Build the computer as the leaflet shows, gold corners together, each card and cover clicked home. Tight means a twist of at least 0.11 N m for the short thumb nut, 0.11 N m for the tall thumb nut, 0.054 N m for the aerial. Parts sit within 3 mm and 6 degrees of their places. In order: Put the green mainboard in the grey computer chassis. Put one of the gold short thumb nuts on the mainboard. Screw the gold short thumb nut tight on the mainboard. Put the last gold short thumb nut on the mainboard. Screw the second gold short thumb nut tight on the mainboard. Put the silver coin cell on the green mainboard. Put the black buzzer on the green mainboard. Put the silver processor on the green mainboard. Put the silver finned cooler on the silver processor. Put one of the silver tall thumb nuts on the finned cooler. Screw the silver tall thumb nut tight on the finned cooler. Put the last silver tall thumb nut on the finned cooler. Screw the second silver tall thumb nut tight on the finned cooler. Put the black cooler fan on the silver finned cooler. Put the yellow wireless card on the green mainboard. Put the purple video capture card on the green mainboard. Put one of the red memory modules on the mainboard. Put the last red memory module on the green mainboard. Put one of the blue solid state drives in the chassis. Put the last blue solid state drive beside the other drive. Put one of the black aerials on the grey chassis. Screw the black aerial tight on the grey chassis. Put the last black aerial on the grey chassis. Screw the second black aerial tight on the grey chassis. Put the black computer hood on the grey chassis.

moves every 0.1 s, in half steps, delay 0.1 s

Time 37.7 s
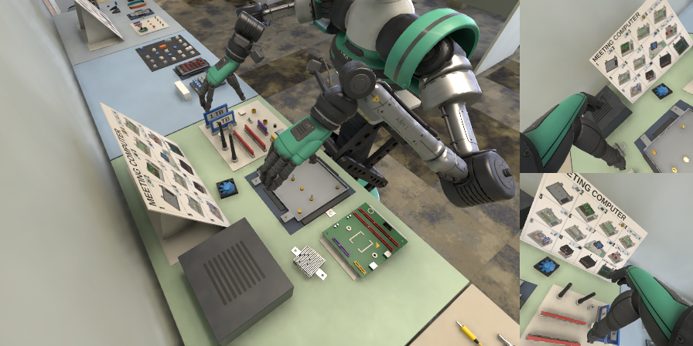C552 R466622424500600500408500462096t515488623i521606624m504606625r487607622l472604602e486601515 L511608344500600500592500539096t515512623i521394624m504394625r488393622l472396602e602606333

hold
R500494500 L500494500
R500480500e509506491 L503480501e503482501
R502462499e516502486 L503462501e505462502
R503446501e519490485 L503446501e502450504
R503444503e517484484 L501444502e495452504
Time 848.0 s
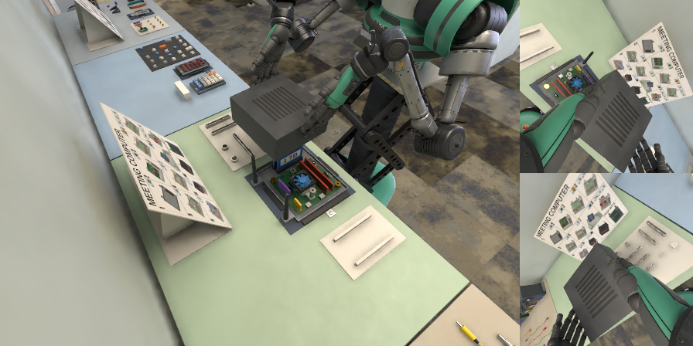C552 R510599421532535412429571502029t556604574i527643597m504654601r482645597l460623585e532622523 L525602400424534555517428567030t555396574i527356596m504347602r482355598l461378586e619633385

R573498414492496493500m501487512e483466468 L542498443508512507500r501507507
R572500417490496493500e487468462 L540500444508512507500i499504505l500501501
R565510422490496493500e501486460 L537512450i499504505
R559526431i500493507e516508462 L530528460508510507500
R544544451e522526481 L516546482508510507500i499505505
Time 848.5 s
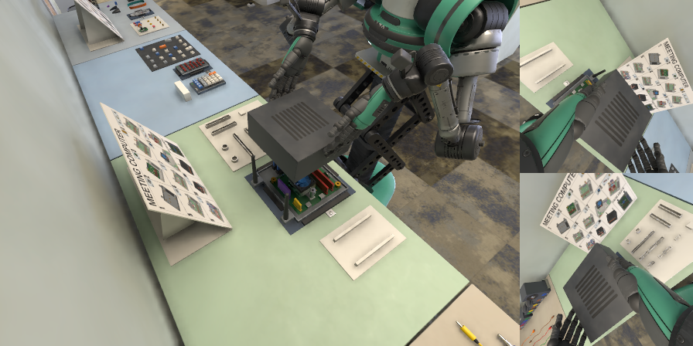C552 R523600403529535411429571505029t556604574i527643597m504653602r482645598l461623585e527612515 L538602382426534558519428567030t555396574i527356596m504346601r482355597l460378585e631634385

R531558472r499493507e521536503 L501560502i499505506
R519558485 L493558514
R517546488i499494507 L491546519i499506506r502508508
R518526487m501488512 L491526519i499505505
R518508485 Lm501513513
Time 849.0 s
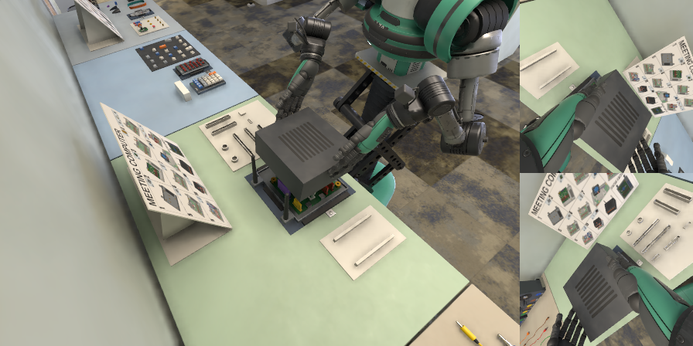C552 R526613398529535411430571505029t556604574i527643597m504653602r482645598l461623585e531618515 L541616377427534559520428567030t555396574i527356596m504346601r482355597l460378585e640639393

Ri500494506 Li499505506
Ri500493507m501487513r500493507 Ll501501502
hold
hold
R514510487488494492500 L487510519505510506500i499505505l500501501
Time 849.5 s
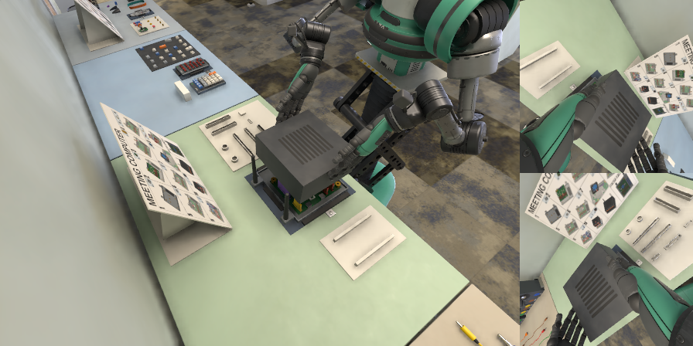C552 R526615398529535411430571505029t556604574i527643597m504654602r482645597l461623585e531618516 L541617377427534559520428567030t555396574i527356596m504346602r482355597l460377586e640639394

R512524488486494493500 L485522520502510505500
R515536489 L485534520
R516538486489492494500 L487538519i499506506r502507508
R518542485 L490542518
R518542485 L490544518
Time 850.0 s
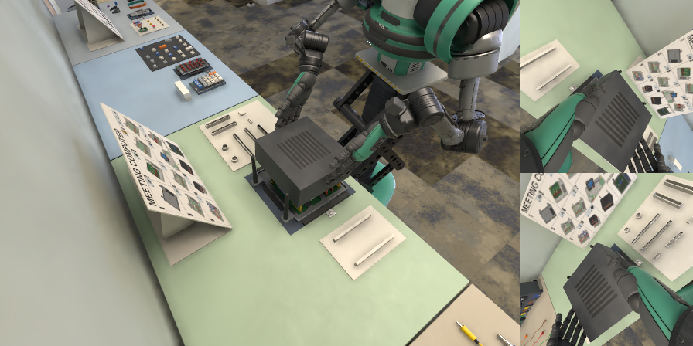C552 R526622398528533410430571505029t556604574i527643597m504654602r482645597l461623585e534622518 L540624377427536559520430568030t555396574i527356596m504347602r482355597l460377586e642640396

R518538485e513516509 L490542518m502513512
R518532485i500494506e510512508 L491536519508508507500r502507507
R518518485m501486513 L491520519r502506507l501501500
L489506520
R517496484 Lr501506506
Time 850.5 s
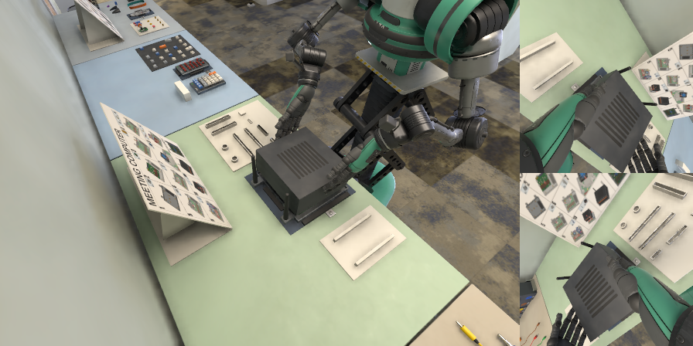C552 R526632398528533410430571505029t556604574i527643597m504654602r482645597l461623585e536625521 L540634377427536559521430568029t555396574i527357597m505347602r482355598l460378586e646642402

Li499506506r502510510l500499500
Lr502510509
Li499506507r501507507l500501501
Rr500494507 Lm501512512r501506506l500501501
Ll499500500
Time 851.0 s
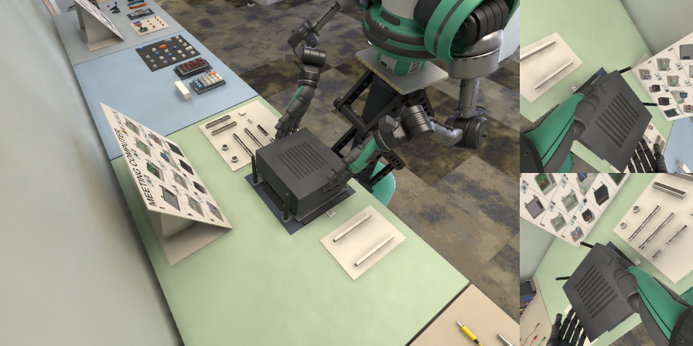C552 R526632398527533410430571505029t556604574i527643597m504653602r482645597l461623585e536625521 L540634377427536559520430568029t555396574i527357597m505347602r483355598l461377585e646642402

L491498519
R520500486491490500500r500494506 L498508519510506513500m501513512
R524506489493488503500 L505516515512504517500l500500499
R522508490493488503500 L504518514511504515500l500501500
R516508491 L500512513i498506506m501512511
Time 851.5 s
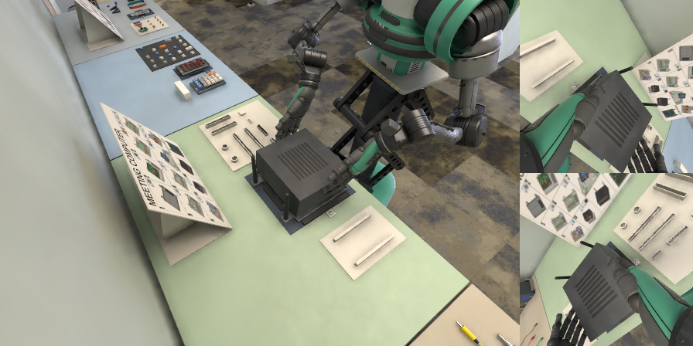C552 R526633398528535410428569505029t556604574i527643597m504653602r482644598l461623585e536625521 L541636377425532558522430568029t555396574i527357597m504347602r482355598l460377585e648643405

R514508492m502487512 L498508510
R514506492 L499504507
R517502490i500496505 L502502508i499504504r501505504
R519498489m502489511r500496504 L502500510r501504504
R523496487i500497504r500497503 L503500512i499503503
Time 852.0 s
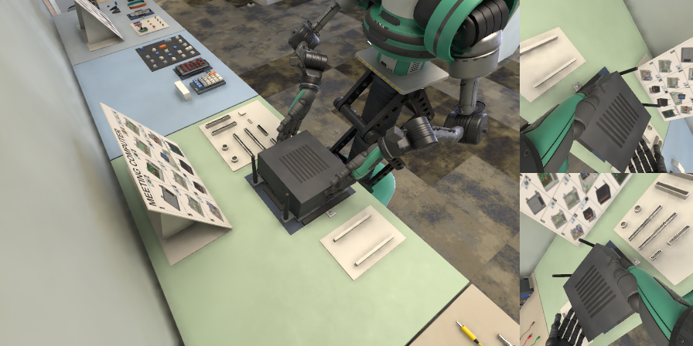C552 R527636399529535411427568503028t556604574i527642599m504652604r482643600l461623585e537627522 L543638376425530558524429567027t555396574i527359599m504349604r483357600l460378585e650643408

R523496487m501489510 L505498511i498502502r500503503
R525496488i499498502m500489510r499497503 L506498508m500509509
R523498487493494494500i499497504r499497503 L504500509i498501502
R515502489493494490500i499497503 L496500511504506500500i498501501m499508508
R505504491492494486500m500489510r499497503 L488500512505506496500m499507507
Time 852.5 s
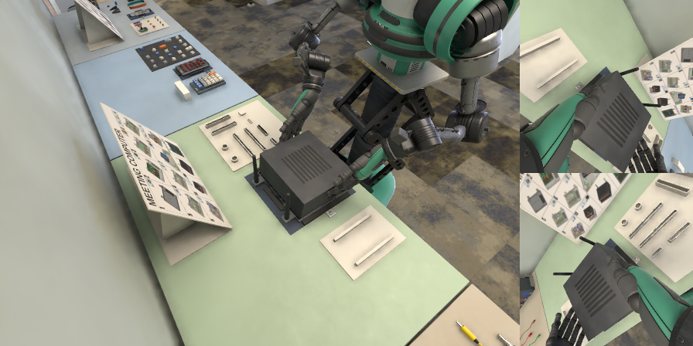C552 R529636398529534411427568503029t556604574i528643598m505653602r483644598l461623585e538627522 L545638376425530559525430567028t555396574i527358599m505349604r483357599l460378585e651643409

R501506493492494486500i498497503r499497503 L484500514504504494500i499501501m499507507
R501504493 L484502514i499501501m499507507r499503503
R501502493494494492500m500489511 L485502516504504500500i500501501m499507507
R503500492i499496503m500488511r499497503 L487502515m499507507r499503504
R503500492 L488502512m499507507r499503504
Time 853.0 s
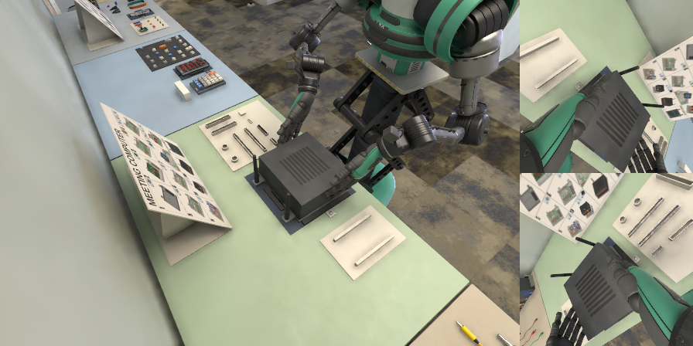C552 R527638399531532410431572501029t556604574i527643597m504653602r482644598l461623585e538628523 L543639376427534559521429567029t555396574i525357597m505347603r483356598l460378585e649642406

Rm501489511 Lm499507507r499503504
Rm501489511r500499502 Li501501501r499502503
Ri500498503 Ll500500501
Rm501491510 Lm499507507r499502502
Rm501491509r500499501 Li501502502r499503503l500500501
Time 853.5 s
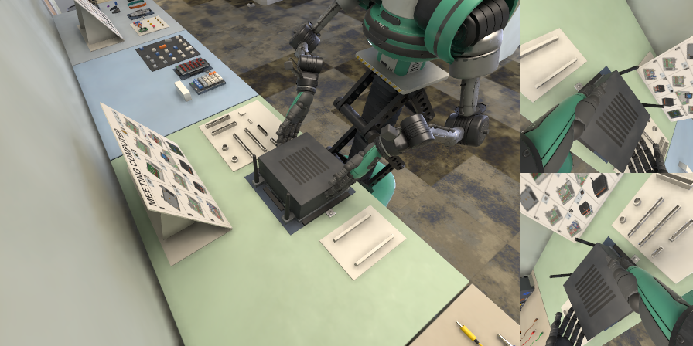C552 R527638399531531410431573501028t556604574i526642598m504652603r482644599l461623585e538627523 L542639376427535558520429568030t555396574i526356596m505347602r482354597l460377585e649642405

R507498492 L495502509r499503504
R501496502m501489510r500499501 L503500501509508505500r499502502
R495494513i500498502m501491509r500500501 L509496491510510507500m499506507l500500499
R492488521495496498500m501492507r500501499 L514490483510508507500i501502502l500500499
R490480522i500502498m501494506r500501498e489492525 L518480481509508505500i500499500m499504505r500501500
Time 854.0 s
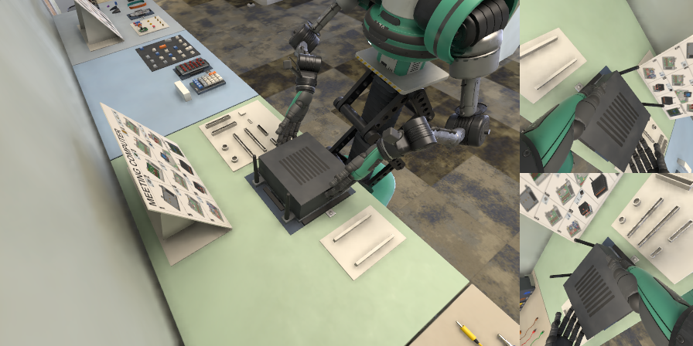C552 R526637400532530410432573500026t556604574i526641600m504649607r482643600l461623585e537628525 L543639375428533561523428566028t555396574i527358598m504349604r482356599l460377586e649642405

R491464515i500503497m501495504r500501498e483486512 L514462487i500498499m500505504r501499498
R494448507m500505495e482482499 L506448495m500498497r501498498
R498446501m499508493 L501444497i500499498m501495495l500500501
R500452500m499509491 L499450498500500500500i500498498m501493493
R500472500 L500470500
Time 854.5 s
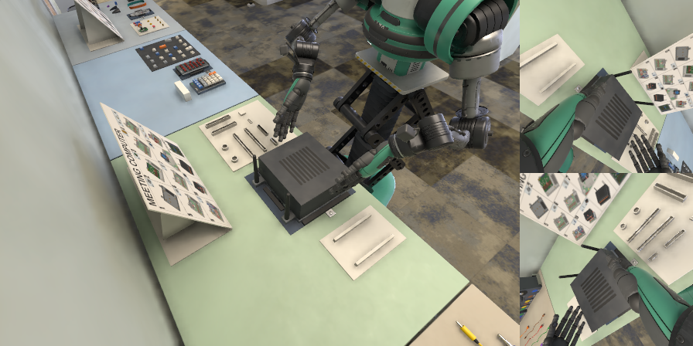C552 R525627403533529410432573498027t556604574i526643597m505649607r482645597l461623585e534624527 L546629372429529564527427562028t555396574i527357597m504350606r482355598l460377584e647640399

Rm500503497
Rm500503496 Ll500499499
Rm500503496 Li500501501
hold
Rm500499500 Li500501501l500499499
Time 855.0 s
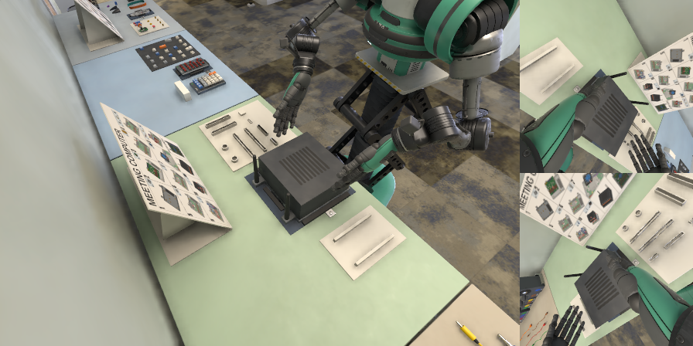C552 R525624403534529410432573498029t556604574i526643597m504654602r482645597l461623585e533623526 L545625372429529564527426562030t555396574i527355595m505347602r483355598l460376584e646640397

Rm500499501
hold
Ri500499501
Rt502497503i500483513m500492508r500499502
Rt503488511i497433520m500450525r501479516l500492508
Rt497477520i494405488m500402506r505424519l506454520
Rt485470522i495423455m501401457r508397481l515420497 L500498500
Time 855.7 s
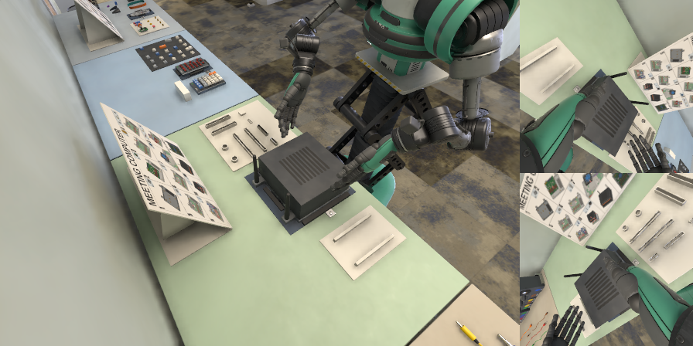C552 R525624403534529410432573498000t557597582i525598619m504621623r483631609l461617591e533623526 L545625372429529564527426562030t555396574i527356597m505347602r483355598l460376583e646640397

Rt479474516i496466452m502441438r506421446l516427463
Rt483483509l517466450
Rt492493502i500499494m500500486l506495473
Rt497496501i500500495m500500496l499501491
R501500497t499498501r500501495 L502498499
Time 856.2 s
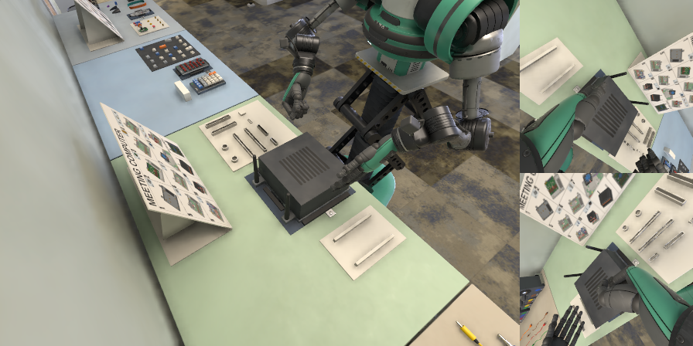C552 R525624403534529410432573498000t536567602i520541568m506540565r490536564l479537557e533623526 L545625372429529564527426562030t555396574i527356597m505347602r483355598l460376583e646640397

R501504482501500497500m500500499l500500498 L515488495
R500510461505500496500t499499500l501500498 L531476490
R501516440506500493500r500501499 L543466484
R502520427507500490500 L548462480
R502524422508500490500e509478423 L550460479
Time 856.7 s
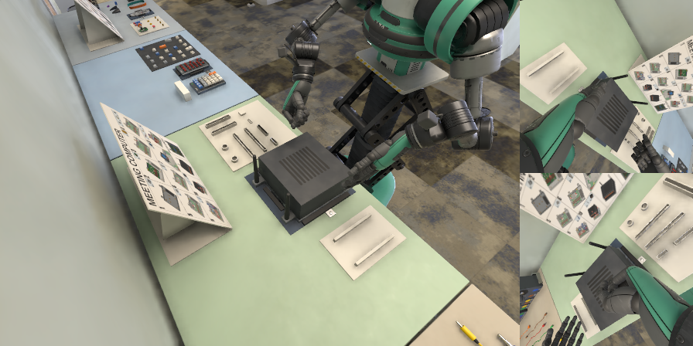C552 R525626394535530411435576500000t535565602i520542564m506540564r490537559l478537554e534622518 L552620370429529564526427563030t555396574i527356597m505347602r483355598l460376583e648639397

R499524421508500490500e509470423 L549462482
R499522421508502490500e503456426 L549462482
R501524425507502490500e501446429 L549462482e530476480
R499526441506502493500e501450445 L549460482e542468476
R499530459505500496500e504464461 L549460482e545466477
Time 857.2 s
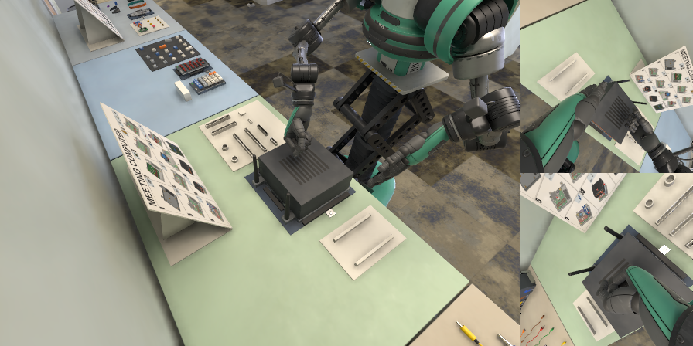C552 R525633374538532413443582505000t534565602i520542564m506540564r490538559l478537554e535613499 L565610365429529564526427563030t555396574i527356597m505347602r483355598l460376583e652636393

R499534478503500497500e501478478 L545464484e532474483
R498532492e497486493 L536470488e525478487
R497520499e496492500 L519482493e516486493
R498508501
hold
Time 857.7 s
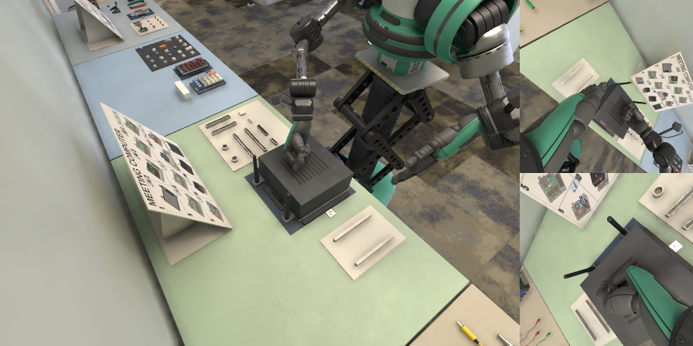C552 R525640370538533414444583507000t534565602i520542564m506540564r490538559l478537554e535607493 L574602362429529564527426562030t555396574i527356597m505347602r483355598l460376583e661629389

hold
hold
R501504502
R501508502e496494502
R500510500e494492501
R500510500e496490500
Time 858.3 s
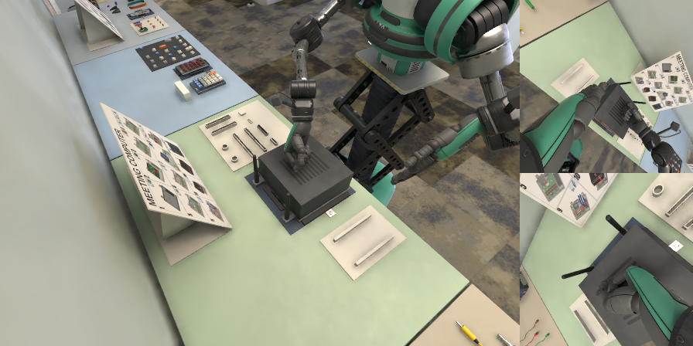C552 R525641370538533414444583507000t534565602i520542564m506540564r490538559l478537554e535607493 L574602362429529564527427562030t555396574i527356597m505347602r483355598l460376583e661629389

R500512500e496494500
R500508500e496492500
R501512502e496494500
R501514502e498494501
R501518502e498496501
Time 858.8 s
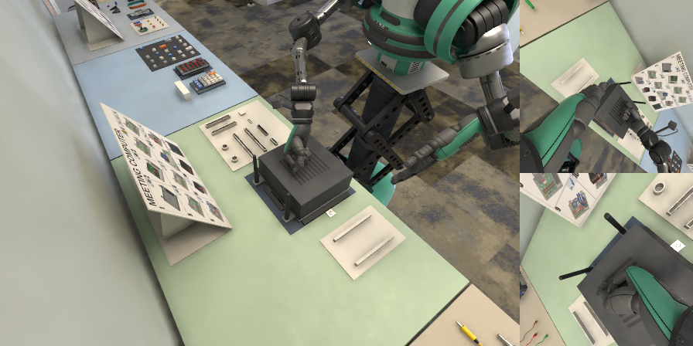C552 R525643370538533414444583507000t534565602i520542564m506540564r490537558l478537554e534605493 L574602362429529564527427562030t555396574i527356597m505347602r483355598l460376583e661629389

R501520502e498498501
R501524502l500500501e498500501
R501528502r501501502e499502503
R503532501m500501501e499504503
R503534501l500501502e499508503
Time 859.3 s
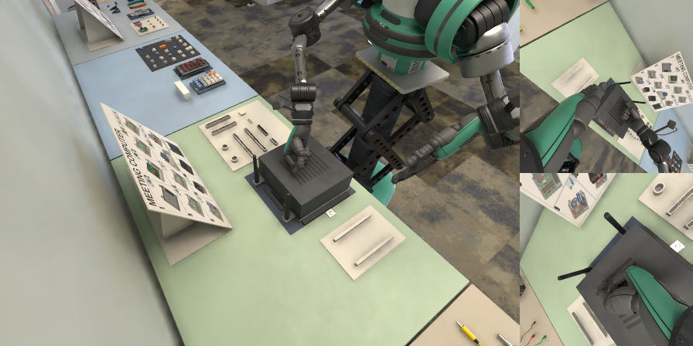C552 R525644370538534414444582507000t534565602i520542564m506539563r490536556l478537553e533602493 L574602362429529564527427562030t555396574i527356597m505347602r483355598l460376583e661629390

R499502498499500498500r501502504e499504503
R500500500e501510506
Rm500501502l500501502
Rm499500500r499502503l501500500
Rm500500499l500500499
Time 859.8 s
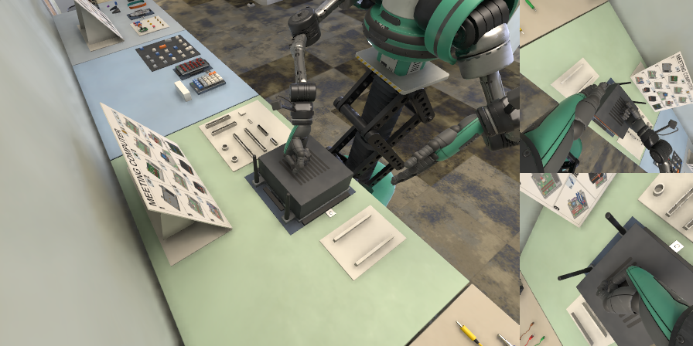C552 R525643369539535415444583508000t534565602i520542564m505541565r491538558l478538555e533601492 L574602362429529564527427562030t555396574i527356597m505347602r483355598l460376583e661629389

hold
R501502502
R500484504e489486509
R500464504e483470510
R500444509e478466514
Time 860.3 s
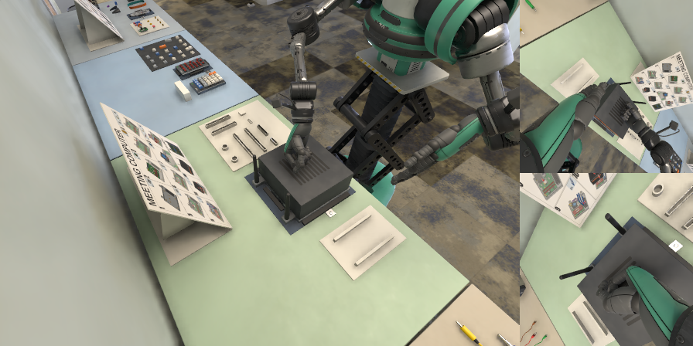C552 R525641370538534414444583508000t534565602i520542564m506541563r490539561l478538554e532600493 L574602362429529564527426562030t555396574i527356597m505347602r483355598l460376583e661629390

R504436518498500501500r500499499
R504432533
R506432546
R506434557r500499499
R507436563r500499499
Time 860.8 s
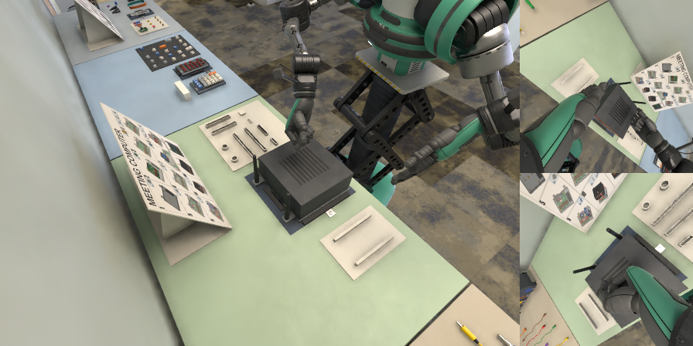C552 R526624378538533414444582507000t534565602i520542564m506541563r490538560l478538554e525593500 L574602362429529564527426562030t555396574i527356597m505347602r483355598l460376583e661629389

R508436565
R507436563
R507438563
R508442560
R506450552
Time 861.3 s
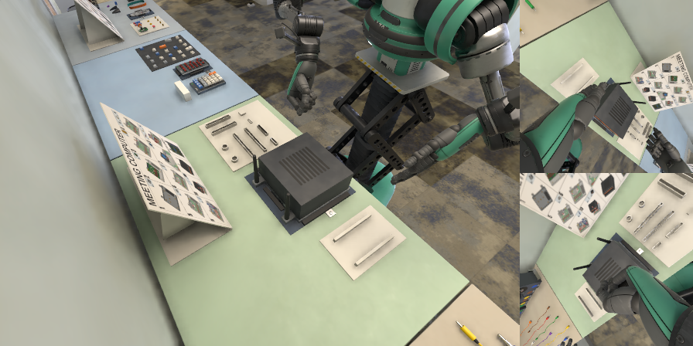C552 R528608394538533414444582507000t534565602i520542564m506541563r490537559l478538554e518588515 L574602362429529564527426562030t555396574i527356597m505347602r483355598l460376583e661629389

R504462538
R502480519
R501492506
hold
hold
hold
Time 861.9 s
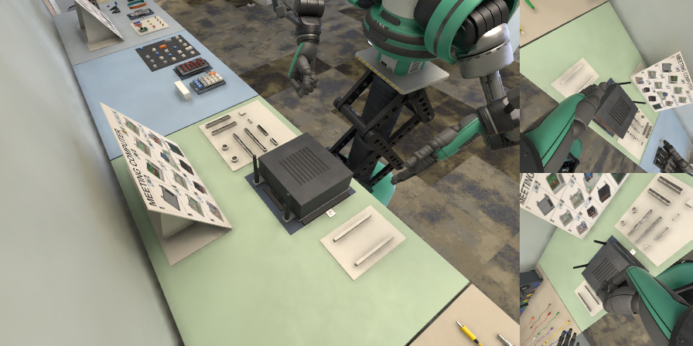C552 R529602401538533414444583507000t534565602i520542564m506541563r490537559l478538554e517585522 L574602362429529564527426562030t555396574i527356597m505347602r483355598l460376583e661629389

Rt499494507i500495514m500498506r500500501
Rt497475518i500502543m500502528r500497516l501496506
Rt491448523i502534559m499530554r498512548l501499531
Rt485438514i501567546m499553552r496545560l497525552
Rt485450503i501562518m499562531r497572542l492565541
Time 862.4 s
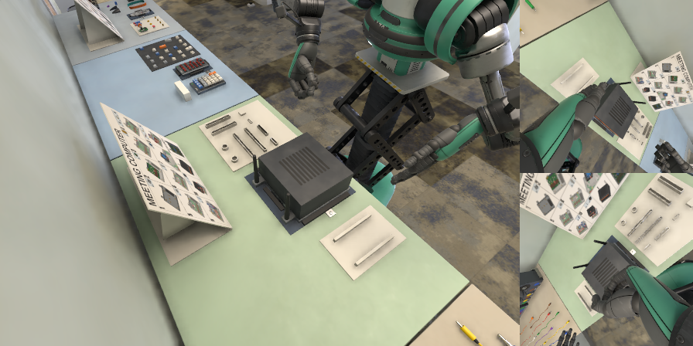C552 R529602401538533414444583507011t530528625i520556619m505552608r490538594l480533575e517585522 L574602362429529564527426562030t555396574i527356597m505347602r483355598l460376583e661629389

Rt488471496l492563518
Ri500510497m500519500r501528499l498541496
Rr500508498l500515494
hold
Rr500502500l500503498
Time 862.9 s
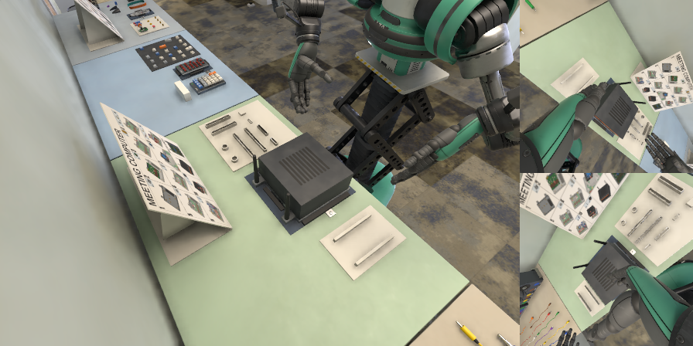C552 R529602401538533414444583507096t515488623i521604625m504606625r487605622l472602603e517585522 L574602362429529564527427562030t555396574i527356597m505347602r483355598l460376583e661629389

hold
hold
hold
hold
hold
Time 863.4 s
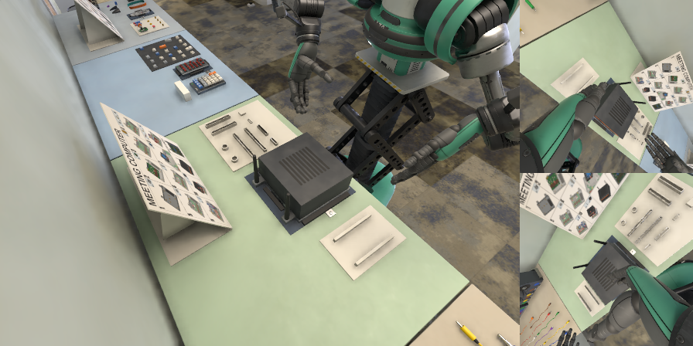C552 R529602401538533414444583507096t515488623i521604625m504606625r487607622l472604602e517585522 L574602362429529564527426562030t555396574i527356597m505347602r483355598l460376583e661629389

hold
hold
hold
hold
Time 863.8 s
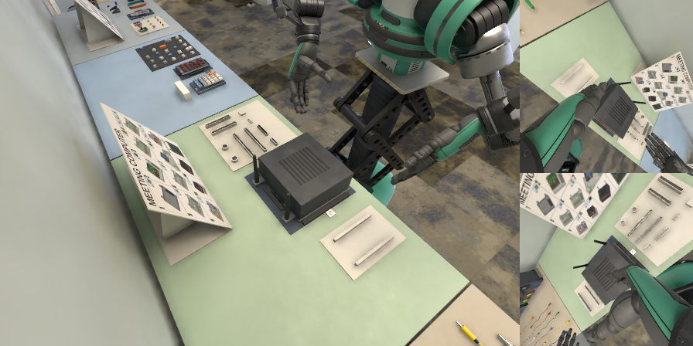C552 R529602401538533414444583507096t515488623i521604625m504606625r487607622l472604602e517585522 L574602362429529564527426562030t555396574i527356597m505347602r483355598l460376583e661629389

hold
hold
hold
hold
hold
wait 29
done
